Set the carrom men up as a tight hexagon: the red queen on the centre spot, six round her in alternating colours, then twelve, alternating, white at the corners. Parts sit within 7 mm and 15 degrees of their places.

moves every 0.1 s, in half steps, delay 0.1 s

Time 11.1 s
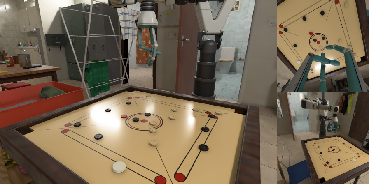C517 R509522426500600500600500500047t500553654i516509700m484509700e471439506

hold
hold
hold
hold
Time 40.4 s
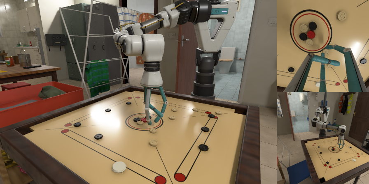C517 R516576393500600501564500423047t500553654i516509700m484509700e485493476

R603496414
R605496413
R605496413
R605496413499502501500
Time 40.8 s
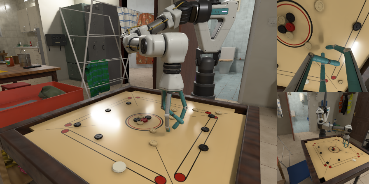C517 R531576379500600501564500423047t500553654i516509700m484509700e496498461

R603500414
R602502416
R594506422
R583510433
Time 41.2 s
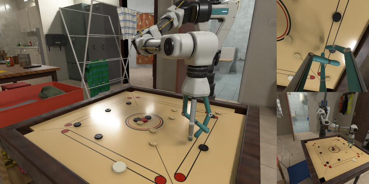C517 R547577365500600501563501423047t500553654i516509700m484509700e511500447

R557508455
R532504476
hold
hold
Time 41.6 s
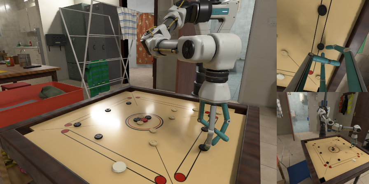C517 R554578359500600501563501423047t500553654i516509700m484509700e519500441

hold
hold
R501510504
R500520506
R495522513
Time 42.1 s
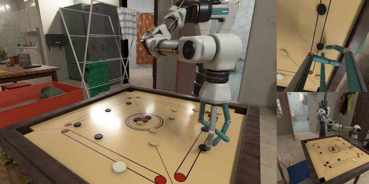C517 R554580360500600500563500423047t500553654i516509700m484509700e519501442

R485514522
R469504543499496499500
R451500568499490499500
R435498591500480500500
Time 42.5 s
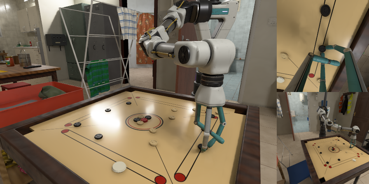C517 R550582365500600500565500424047t500553654i516509700m484509700e513502447

R423496605500470500500
R416496615500464500500
R413498618500460500500
R409498616500458500500
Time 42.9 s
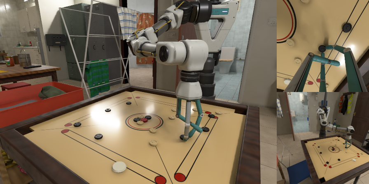C517 R537582381500600499577499436047t500553654i516509700m484509700e497501462

R406496610503458500500
R402496600503460500500
R402496589503462500500
R410496571500466500500
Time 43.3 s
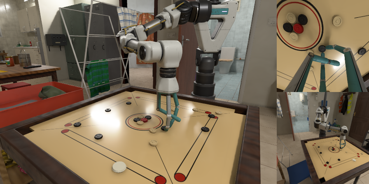C517 R520582399500600500590500456047t500553654i516509700m484509700e484494477

R420496555500472500500
R441496536500480500500
R460498524500486500500
R477498513
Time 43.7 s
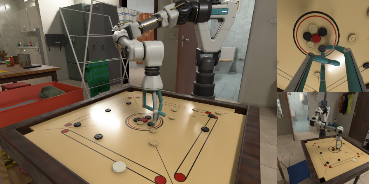C517 R511582404500600499594500466047t500553654i516509700m484509700e479488485

hold
hold
hold
hold
R509482495500504497500
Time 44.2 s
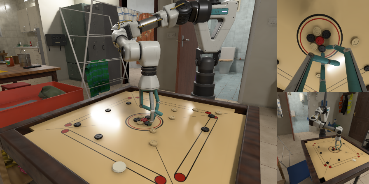C517 R510582405500600499595499468047t500553654i516509700m484509700e478488486

R515468486499510493500
R520464462496518487500
R522470438492526483500
R526480407489530477500
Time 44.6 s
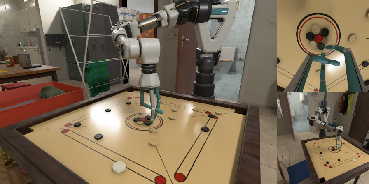C517 R512578402504600498593495462047t500553654i516509700m484509700e479488485

R531490381487534477500
R534496367485534475500
R537500361484536477500
R538498360482536478500
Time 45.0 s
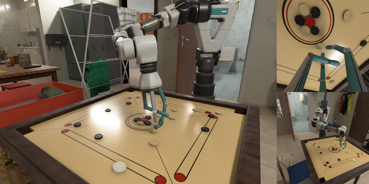C517 R517577383516598490583481448047t500553654i516509700m484509700e486495475

R538500360481536480500
R538500360481536480500
R538502360479536481500
R540502361478536482500
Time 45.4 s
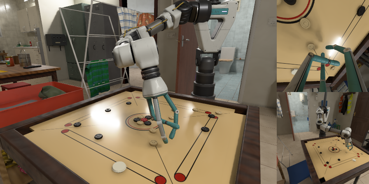C517 R523577360525594478569467435047t500553654i516509700m484509700e496500463

R540502361476536484500
R540504361476536484500
R540508364475536485500
R538514380476536487500
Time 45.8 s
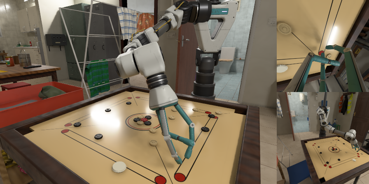C517 R529578337528588463551453428047t500553654i516509700m484509700e508503452

R533516398475534488500
R523512434482526492500
R512506466
hold
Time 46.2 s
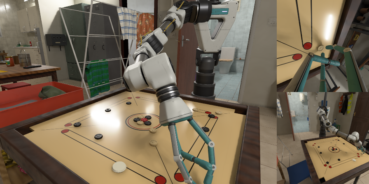C517 R534580320526582449536443426047t500553654i516509700m484509700e516505446

hold
hold
hold
hold
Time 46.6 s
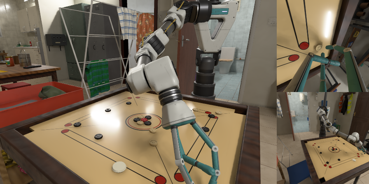C517 R534580319525581447534441427047t500553654i516509700m484509700e516506446

hold
hold
R503494503
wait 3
R500508503
R500518506
R500520514
R500510530503502503500
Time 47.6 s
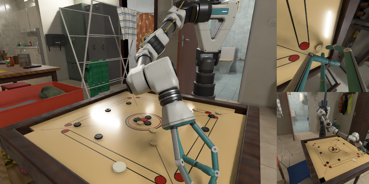C517 R534582320525581447535442427047t500553654i516509700m484509700e517506447

R504500560508504506500
R510494589515504508500
R515492618520502509500
R518492636524496511500
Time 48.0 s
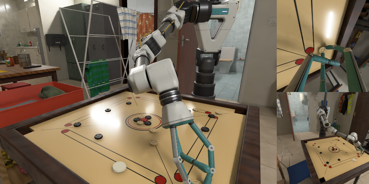C517 R534583331521585452535447423047t500553654i516509700m484509700e508507454

R518492648525490512500
R514492652527484511500
R508492652528476512500
R502492651526468514500
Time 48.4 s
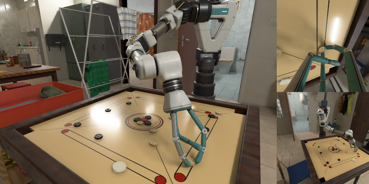C517 R536583351518591462542458419047t500553654i516509700m484509700e496504465

R497494651525462515500
R488492648525460515500
R480494642524458516500
R473494632521456516500
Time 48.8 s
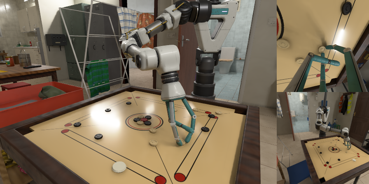C517 R534582378516597479562474426047t500553654i516509700m484509700e488499475

R466494622519452518500
R458494616518452516500
R450494607516452518500
R440494600515452519500
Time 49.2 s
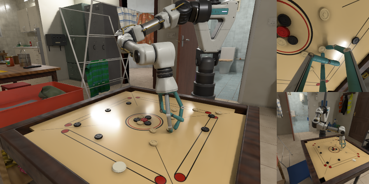C517 R529582395511599490578485440047t500553654i516509700m484509700e482492482

R436494587512456519500
R437494570509462516500
R449496551507472513500
R462496533505480509500
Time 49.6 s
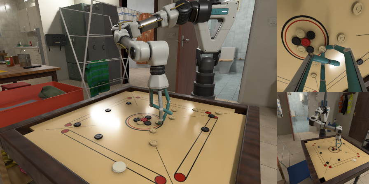C517 R517582410503600498592497460047t500553654i516509700m484509700e477486488

R478498518
R490498507503494503500
R497498503
hold
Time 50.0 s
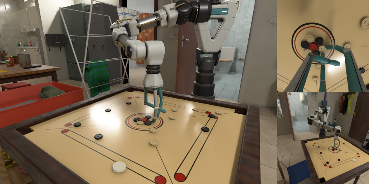C517 R514582412500600500594500465047t500553654i516509700m484509700e477485489

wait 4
R503498500
hold
hold
hold
R511482503500496500500
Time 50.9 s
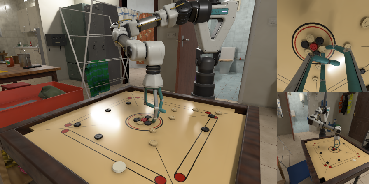C517 R514582412500600500594500465047t500553654i516509700m484509700e477485489

R522470506499488501500
R539462521499476501500
R553466538500466500500
R569478559500458500500
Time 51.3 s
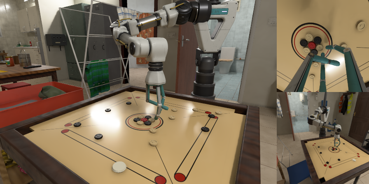C517 R519578414500600500597500475047t500553654i516509700m484509700e476484490

R580488573500454500500
R586494583500452500500
R589496586500452500500
R592500586501452499500
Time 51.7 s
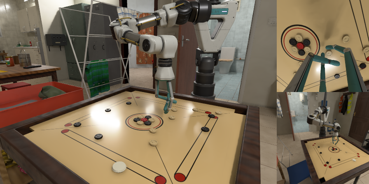C517 R531576425500600499600500499047t500553654i516509700m484509700e475483492

R591504585501454499500
R584508578501454499500
R573512569500456500500e506512495
R551510548500466500500
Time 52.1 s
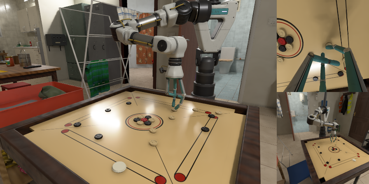C517 R544578438500600500597500524047t500553654i516509700m484509700e476485492

R529504528
hold
hold
hold
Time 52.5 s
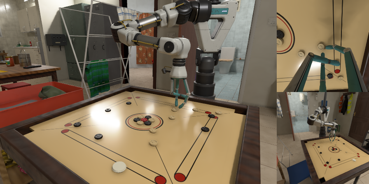C517 R548579441500600500594500533047t500553654i516509700m484509700e477486491

hold
R501510501
R500520503501500501500
R491522503501498501500
R477514499501494501500
R455506501500482500500
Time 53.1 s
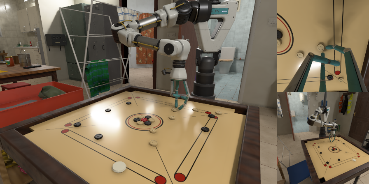C517 R547581441500600500594500533047t500553654i516509700m484509700e477486491

R431500502500470500500
R404498503500460500500
R383498498500456500500
R372498492500454500500
